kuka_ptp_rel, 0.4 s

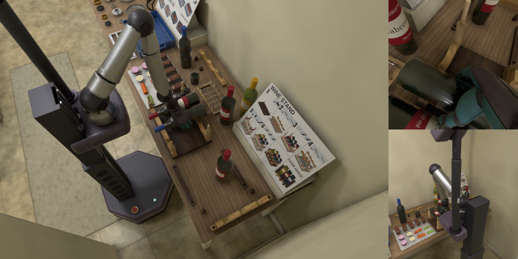R joints -16 54 -19 126 8 -15 96, 435 -41 75, 32 37 -87, 6 -93 -37, 77, tips 15 1 124, 21 93 126, 4 93 126, -13 93 122, -28 95 107. Torso joints 871. Base. Camera 165 -731 1255, 20 44 -87, 90 -45 -2

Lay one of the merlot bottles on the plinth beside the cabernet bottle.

PTP_REL {A1 -0.73, A2 -10.53, A3 -3.10, A4 4.21, A5 -1.64, A6 4.71, A7 -3.13}
GRIP(76.5)
